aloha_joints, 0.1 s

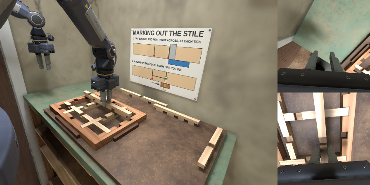R joints -28 47 -20 95 -7 44 -71, 488 -97 68, 1 0 -100, 100 0 1, 18. L joints 27 12 22 111 -29 60 -139, 391 299 175, 0 0 -100, 51 -86 0, 32. Torso joints 465. Base. Camera 148 -560 341, 72 60 -36, 65 -76 5
[0.463, 0.209, 0.383, 1.930, -0.502, 1.040, -2.434, 0.29, -0.497, 0.821, -0.349, 1.660, -0.124, 0.774, -1.239, 0.16, 0.465, 0.000, 0.000, 0.000]

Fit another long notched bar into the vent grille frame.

[0.463, 0.209, 0.383, 1.930, -0.502, 1.040, -2.434, 0.29, -0.492, 0.827, -0.347, 1.659, -0.124, 0.768, -1.241, 0.00, 0.465, 0.000, 0.000, 0.000]
